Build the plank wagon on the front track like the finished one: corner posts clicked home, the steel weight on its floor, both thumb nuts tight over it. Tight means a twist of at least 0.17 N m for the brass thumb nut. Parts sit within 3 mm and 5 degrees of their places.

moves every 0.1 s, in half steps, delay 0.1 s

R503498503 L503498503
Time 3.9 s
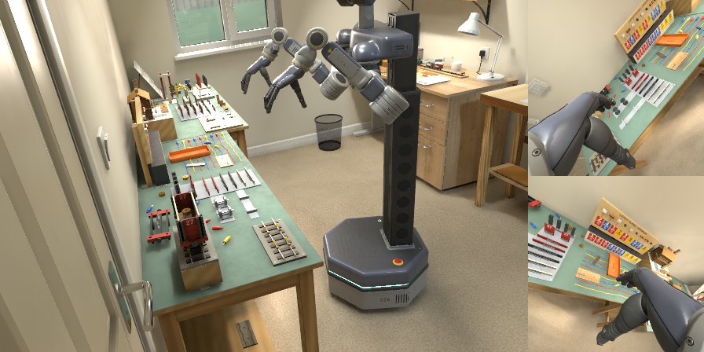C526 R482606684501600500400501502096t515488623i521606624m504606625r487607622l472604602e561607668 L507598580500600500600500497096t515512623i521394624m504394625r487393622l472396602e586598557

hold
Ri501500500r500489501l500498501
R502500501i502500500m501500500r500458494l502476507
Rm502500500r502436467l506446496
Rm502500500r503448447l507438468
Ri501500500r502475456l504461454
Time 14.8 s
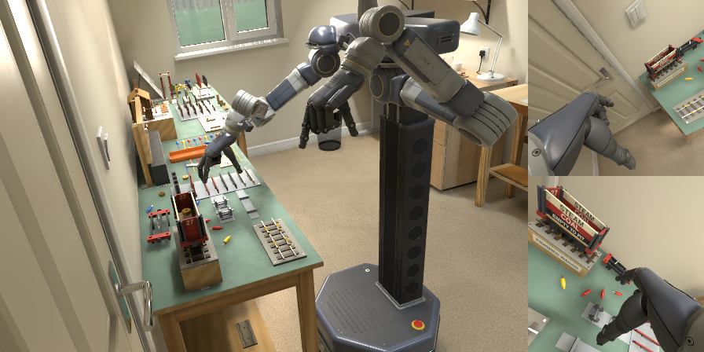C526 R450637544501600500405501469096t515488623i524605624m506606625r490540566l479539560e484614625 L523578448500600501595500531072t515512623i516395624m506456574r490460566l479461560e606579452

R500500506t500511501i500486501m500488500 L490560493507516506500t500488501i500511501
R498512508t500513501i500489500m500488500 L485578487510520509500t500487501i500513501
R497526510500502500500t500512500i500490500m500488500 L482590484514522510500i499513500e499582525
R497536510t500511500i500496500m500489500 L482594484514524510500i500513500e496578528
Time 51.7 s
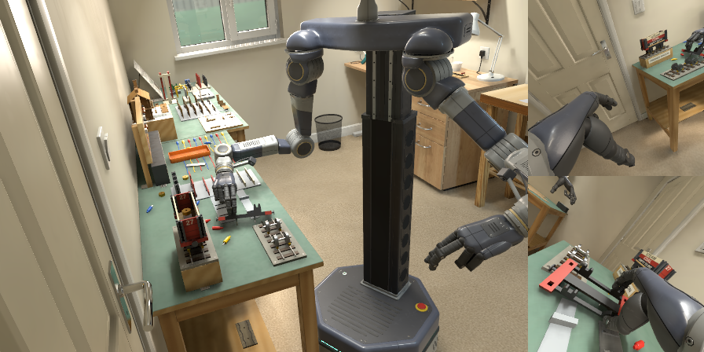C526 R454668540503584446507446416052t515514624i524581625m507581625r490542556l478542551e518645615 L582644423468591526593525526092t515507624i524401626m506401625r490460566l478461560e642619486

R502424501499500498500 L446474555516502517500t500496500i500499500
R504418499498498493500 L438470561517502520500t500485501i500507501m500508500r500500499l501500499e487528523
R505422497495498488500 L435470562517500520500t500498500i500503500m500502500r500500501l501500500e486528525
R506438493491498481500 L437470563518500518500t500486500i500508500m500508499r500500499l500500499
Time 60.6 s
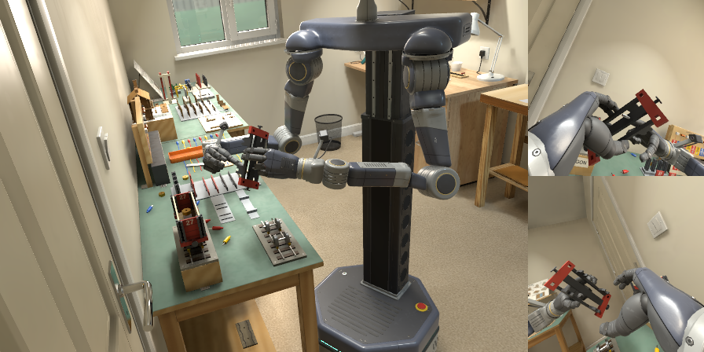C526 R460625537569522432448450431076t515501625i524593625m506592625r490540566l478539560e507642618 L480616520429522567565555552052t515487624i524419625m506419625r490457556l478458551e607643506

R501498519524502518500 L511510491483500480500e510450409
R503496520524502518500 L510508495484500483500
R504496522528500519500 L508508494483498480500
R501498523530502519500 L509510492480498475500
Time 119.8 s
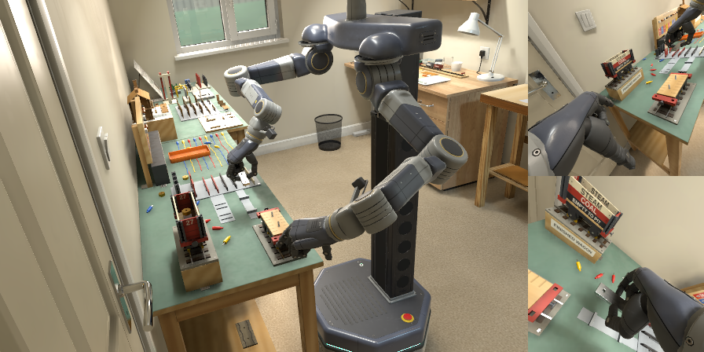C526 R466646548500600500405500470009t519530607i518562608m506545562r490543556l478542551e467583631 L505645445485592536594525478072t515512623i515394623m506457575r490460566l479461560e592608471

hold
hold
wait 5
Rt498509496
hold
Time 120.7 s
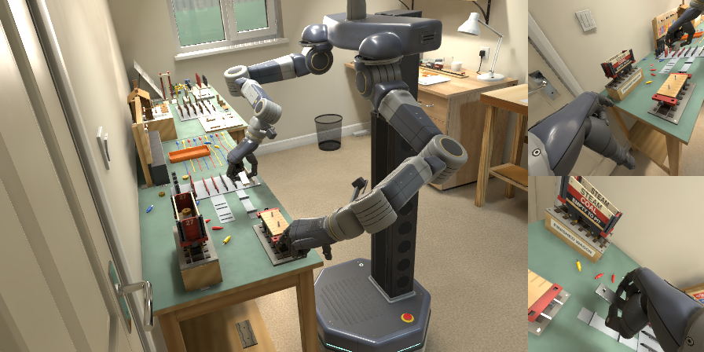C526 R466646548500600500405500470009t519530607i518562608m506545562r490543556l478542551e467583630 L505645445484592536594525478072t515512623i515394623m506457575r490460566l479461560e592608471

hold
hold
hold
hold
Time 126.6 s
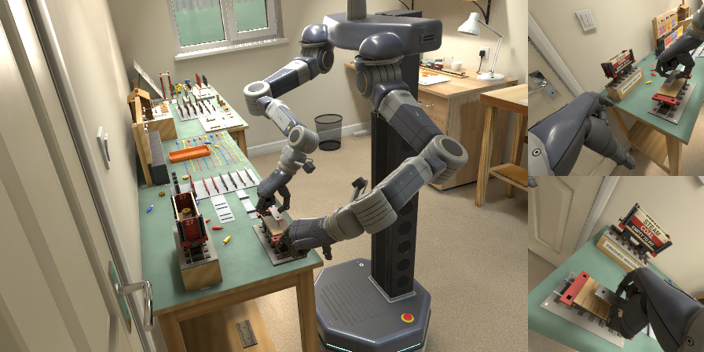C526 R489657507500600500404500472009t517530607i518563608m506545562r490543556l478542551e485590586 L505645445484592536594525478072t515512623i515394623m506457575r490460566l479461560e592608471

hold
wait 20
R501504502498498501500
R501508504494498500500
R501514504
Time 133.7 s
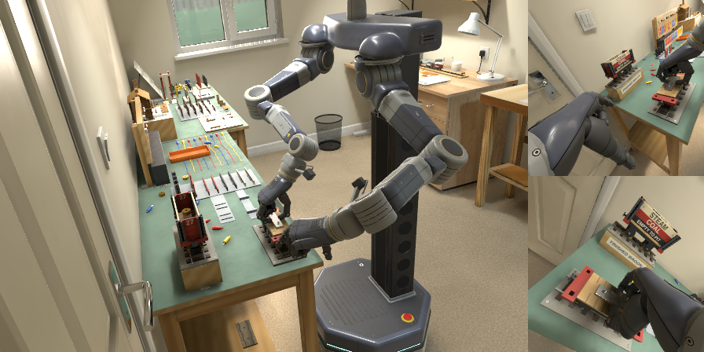C526 R489663507500600497405499470009t517530607i518563608m506545562r490543556l478542551e486594588 L505645445484592536594525478072t515512623i515394623m506457575r490460566l479461560e592608471

Rt500496501i500504500
Rt499495500i499506499m500499503r500499502l500499501
Rt499497500m500498507r500498504l501497503
Rm500498507r500499503l501498505
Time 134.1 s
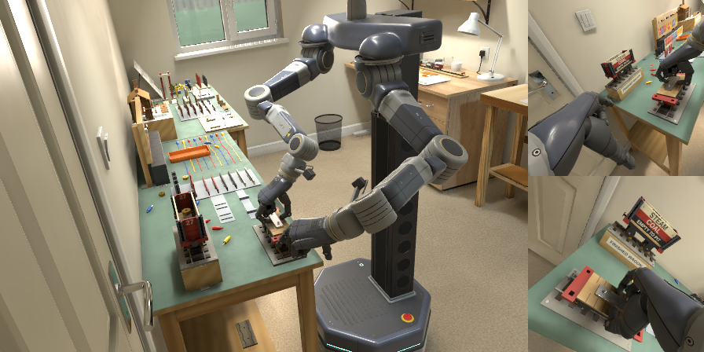C526 R489663507500600497405499470017t517525607i517568608m506545564r490542557l478541552e486594588 L505645445484592536594525478072t515512623i515394623m506457575r490460566l479461560e592608471

Rm500499507r500499506l501499503
Rm500500505l500500502
Rm500500504r500499505l500500502
R501498502i500499500r500500502
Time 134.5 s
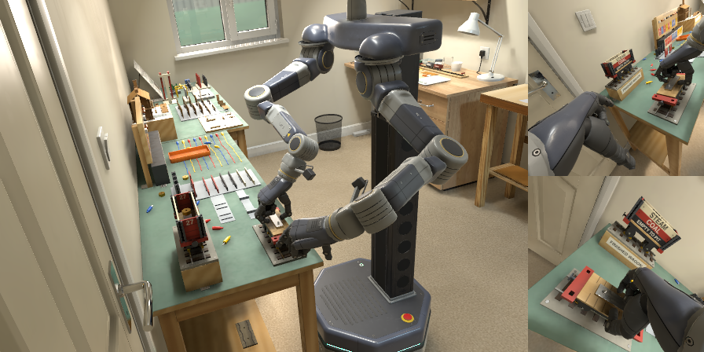C526 R489663507500600497405499470017t517524607i517570607m506543572r490541563l478539556e486594588 L505645445484592536594525478072t515512623i515394623m506457575r490460566l479461560e592608471

R501486502r500500502l501500502
R501468502l501500502e494480498
R501458502e492474500
R501462502l500500502e494480500
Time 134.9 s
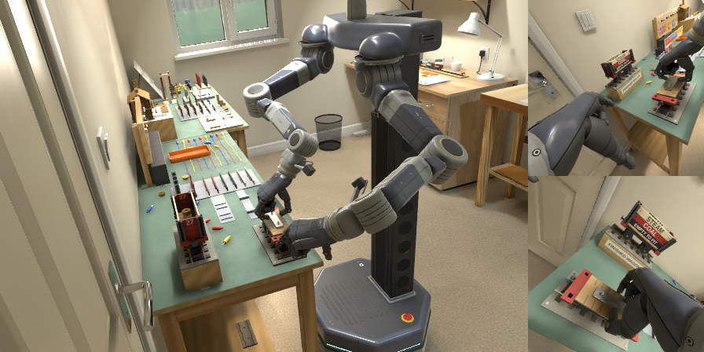C526 R489659507500600497405499470017t517524607i517569607m506543574r490540566l479539558e485592588 L505645445484592536594525478072t515512623i515394623m506457575r490460566l479461560e592608471

R501472502
hold
R501496502
hold
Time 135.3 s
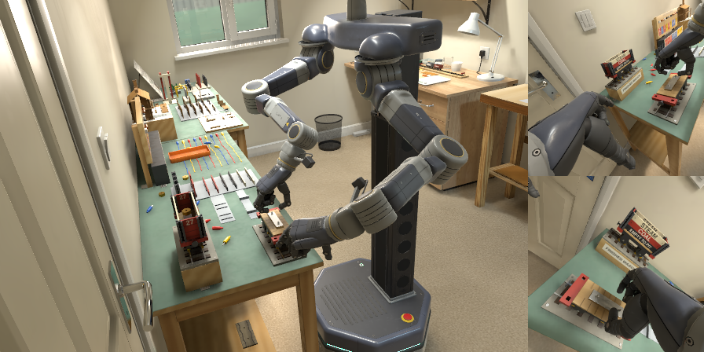C526 R489654507500600497405499470017t517524607i517569607m506543574r490540566l478539560e484589588 L505645445484592536594525478072t515512623i515394623m506457575r490460566l479461560e592608471

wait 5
Ri500501502m500500501
Rt501495507i500508510m500501510
Rt502483516i501521517m499510531
Rt500471516i503530514m499538547
Rt500470509i506526506m500554540
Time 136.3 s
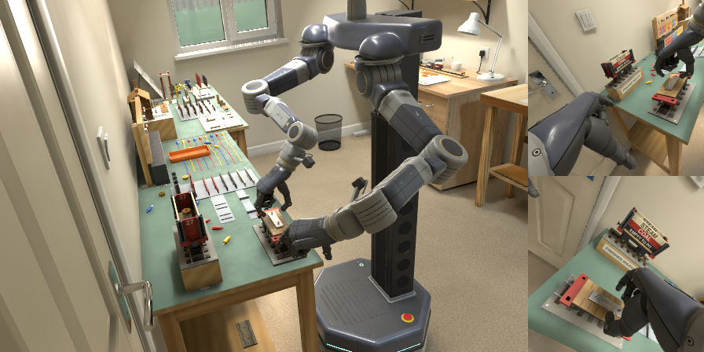C526 R489654507500600497405499470036t518514619i517585622m505546595r490540566l478539560e484589588 L505645445484592536594525478072t515512623i515394623m506457575r490460566l479461560e592608471

Rt498481502i504512501
Rt498491498i504506499m501530503
Rt498497499m501515499
hold
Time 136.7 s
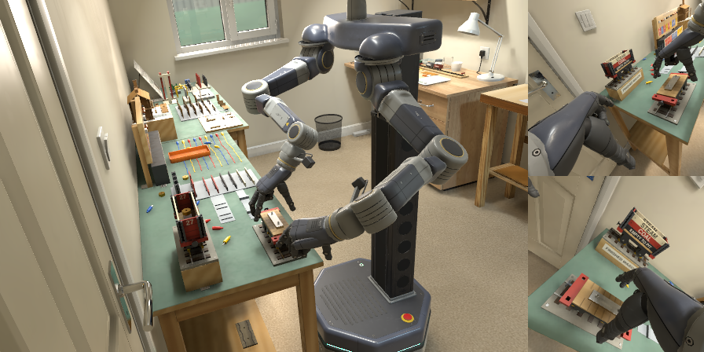C526 R489654507500600497405499470096t516489623i523605625m506600626r490540566l478539560e484589588 L505645445484592536594525478072t515512623i515394623m506457575r490460566l479461560e592608471

hold
hold
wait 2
R498480506t500502501i500498501m500497500
R494464513t500511501i500489501m500489500
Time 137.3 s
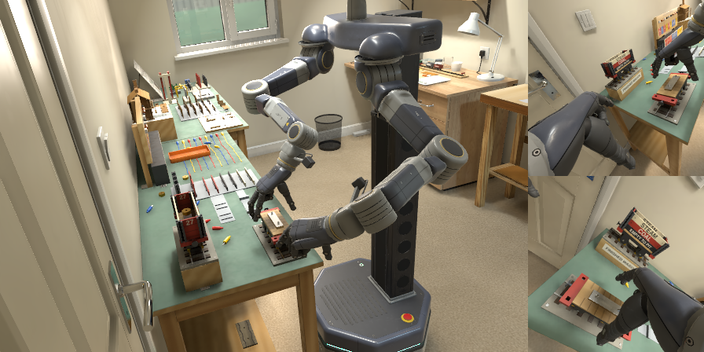C526 R489654507500600498405499470096t515488623i524606624m506606625r490540566l478539560e484589588 L505645445484592536594525478072t515512623i515394623m506457575r490460566l479461560e592608471

R483464528498502499500t500511501i500488501m500487500
R470474545t500513501i500488500m500488500e470488539
R453486565500502500500i500489500m500488500e462490558
R444498581502504501500t500505499i500488500m500488500e459496573
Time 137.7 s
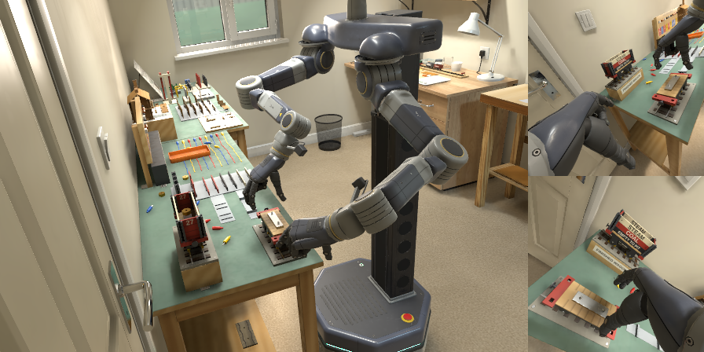C526 R484647514500600497404499471076t515501626i523592625m506592625r490540566l478539560e479586594 L505645445484592536594525478072t515512623i515394623m506457575r490460566l479461560e592608471

R441504587t500503498i500488500m500488500e460498586
R441504587500504500500t500508499i500489500m500488500e465496588
R441504587t500511500i500495500m500495500e473498590
R441504587502504499500t500512500i500495500m500495500e479498592
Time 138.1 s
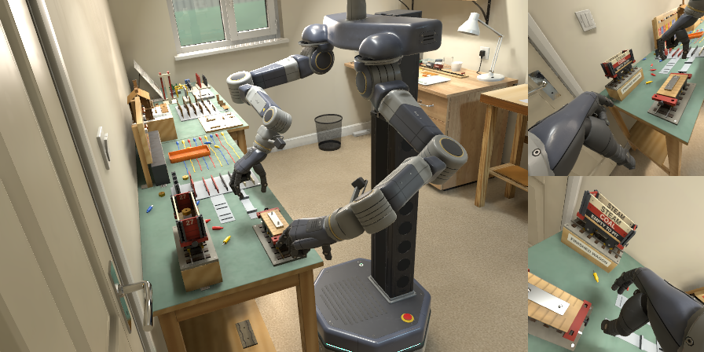C526 R470648533500600497403499474054t515508624i523577626m506577625r490540566l478539560e470585612 L505645445484592536594525478072t515512623i515394623m506457575r490460566l479461560e592608471

R440506589502504499500t500501500i500499500m500499500e485494592
R438504588500504500500t500503500i500495500m500496500r500500499l501500499e492492589
R438502588t500502500i500498500m500498500r500500501l501500500e500494592
R439502586500504500500t500505500m500499500e505494589
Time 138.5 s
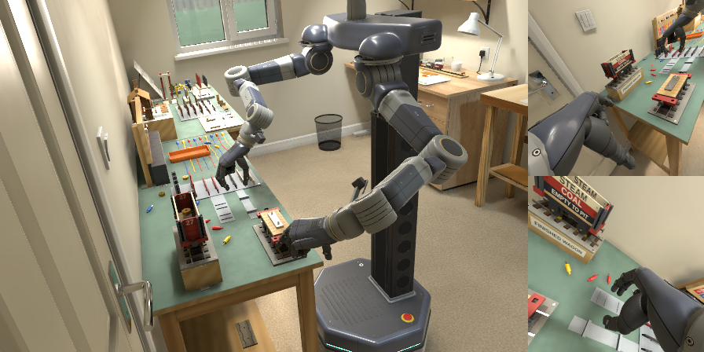C526 R456649552500600498403500476044t515515624i523573626m506574625r490540565l479539559e467584633 L505645445484592536594525478072t515512623i515394623m506457575r490460566l479461560e592608471

R439504586502504501500t500501500r500500501e510492586
R441504587502504501500t500507499i500497499m500497499r500500499l500500499e514488579
R439504586t500503500i500501500m500500501r500500499l500501500e519488577
R438504588500504500500t500506499i500498499m500497499l500500499e523490576
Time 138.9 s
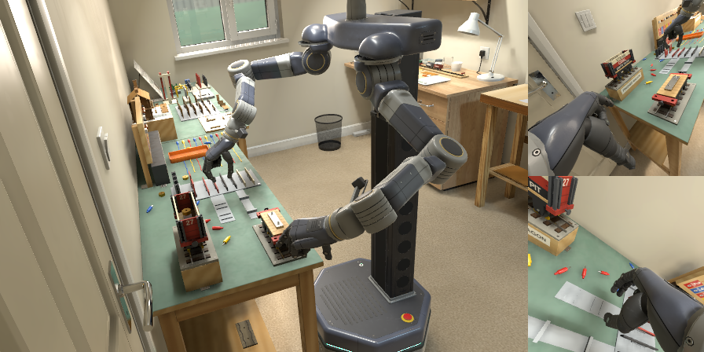C526 R443650570500600498402500479036t515520624i523571625m506572625r490540566l479539559e469582652 L505645445484592536594525478072t515512623i515394623m506457575r490460566l479461560e592608471

R440504589500504500500t500499500i500502500m500502500l500500501e526492568
R440504589500504500500m500501500e526488560
R439502586500504500500e526486554
R439502586500504500500e526488547
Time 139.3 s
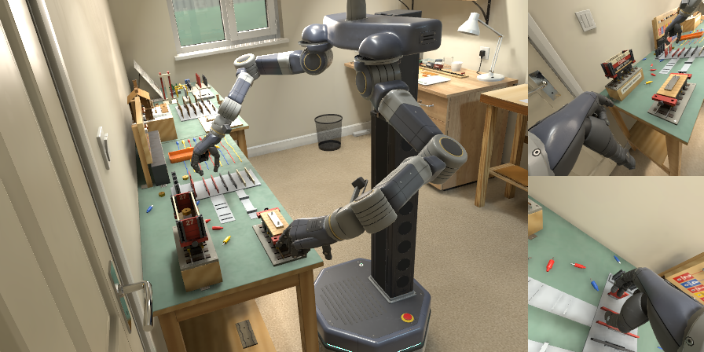C526 R429651589500600498402500482037t515521624i523573625m506573625r490540566l479539560e475580668 L505645445484592536594525478072t515512623i515394623m506457575r490460566l479461560e592608471

R439504586502504501500e524496538
R438504588e521492534
R441504587499504502500e522494532
R439502586499504502500e518496524
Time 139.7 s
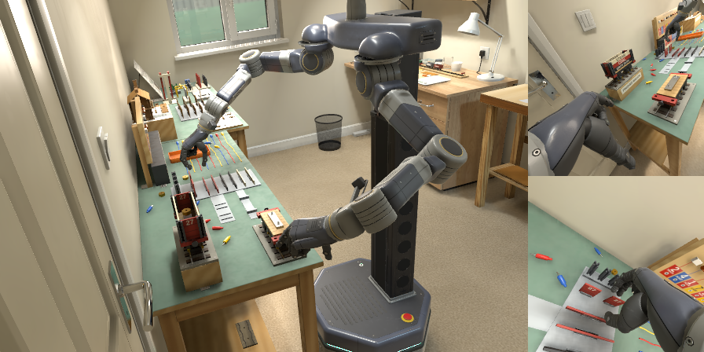C526 R415652608500600499401500484038t515520624i523573625m506573625r490540566l478539560e480577677 L505645445485592536594525478072t515512623i515394623m506457575r490460566l479461560e592608471

R439506586500504500500e511500514
R441512585500504500500e506504508
R449526574500504500500
R459542561
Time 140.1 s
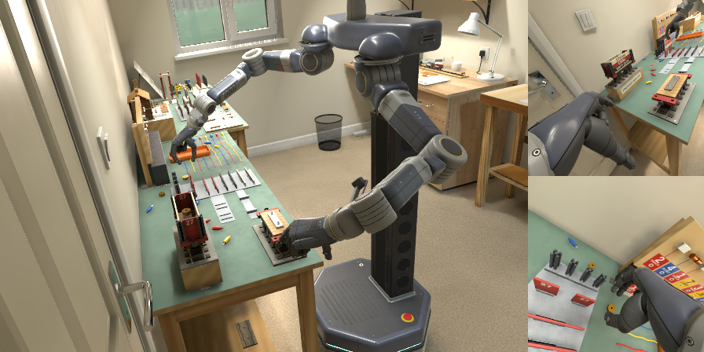C526 R402655627500600499401500487038t515520624i523573625m506573625r490540566l478539560e483577681 L505645445484592536594525478072t515512623i515394623m506457575r490460566l479461560e592608471

R473558540
R485566523
R495556509e493530481
R501538504
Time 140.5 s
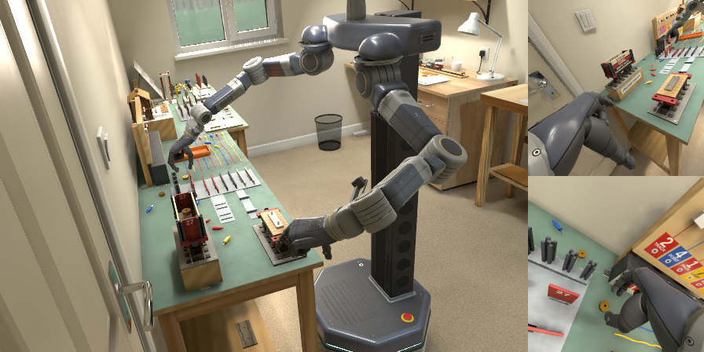C526 R396668634501600499401501488038t515520624i523573625m506573625r490540566l478539560e483586680 L505644445484592536594525478072t515512623i515394623m506457575r490460566l479461560e592608471

R502518501
hold
hold
hold
hold
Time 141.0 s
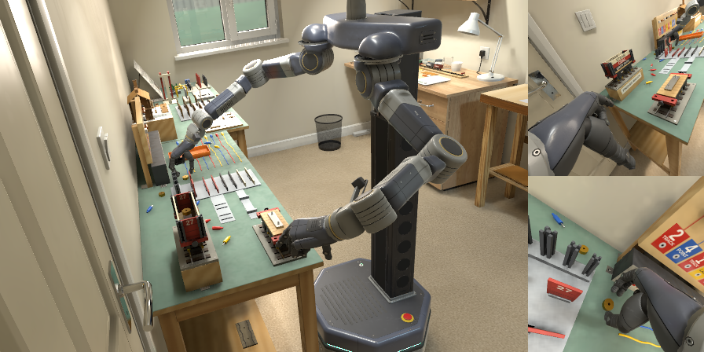C526 R396671634500600499401500488038t515520624i523573625m506573625r490540566l478539560e483588678 L505645445484592536594525478072t515512623i515394623m506457575r490460566l479461560e592608471

hold
hold
hold
hold
R502498501
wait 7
R504510501502502501500
R504522499
R504526499
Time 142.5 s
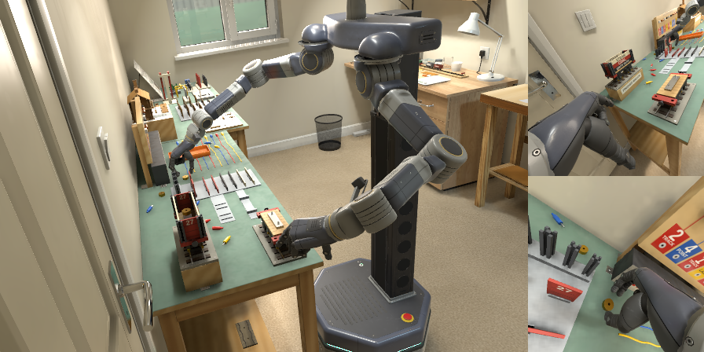C526 R396672635500600500401500488038t515520624i523573625m506573625r490540566l478539560e482588678 L505645445484592536594525478072t515512623i515394623m506457575r490460566l479461560e592608471

R501520502
R501510502
hold
hold
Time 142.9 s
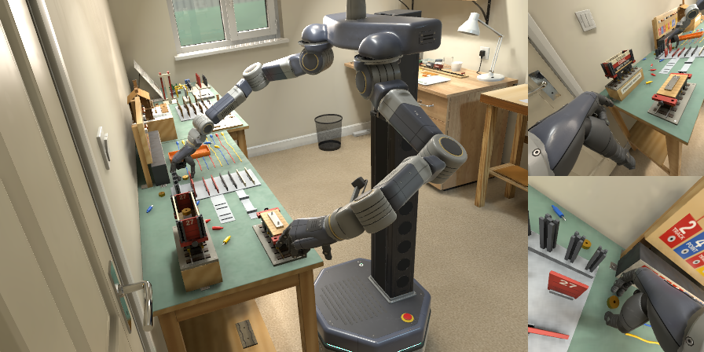C526 R397677634500600500401500489038t515520624i523573625m506573625r490540566l478539560e482591676 L505645445484592536594525478072t515512623i515394623m506457575r490460566l479461560e592608471

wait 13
Rt500504500i500496500m500495500
hold
Rm500495500
Rt500503500i500496500m500495500
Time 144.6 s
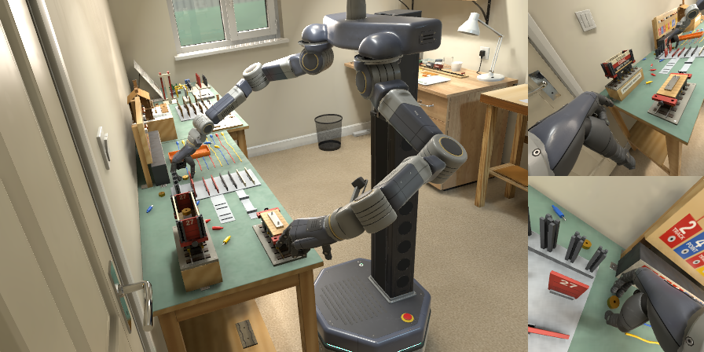C526 R397677634500600500401500489032t515523624i523570625m506570625r490540566l478539560e482591676 L505645445484592536594525478072t515512623i515394623m506457575r490460566l479461560e592608471

Rt500503500m500495500
Ri500496500m500495500
Rt500503500i500496500m500495500
Rt500503500i500496500m500495500
